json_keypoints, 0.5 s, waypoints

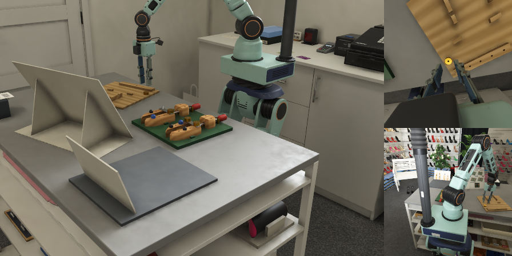R 409 -284 81, 0 1 -100, 6 -100 -1, 38. Base. Camera 1462 1218 638, -61 -68 -40, -75 66 1
{"arm": {"points": [409.7, -284.6, 200.9, 407.7, -254.8, 81.1, 411.0, -312.6, 80.7]}, "base": [0.0, 0.0, 0.000]}

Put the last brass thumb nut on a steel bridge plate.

{"arm": {"points": [408.4, -286.8, 155.3, 406.6, -257.1, 35.5, 409.4, -314.9, 35.1]}, "base": [0.0, -0.1, 0.000]}
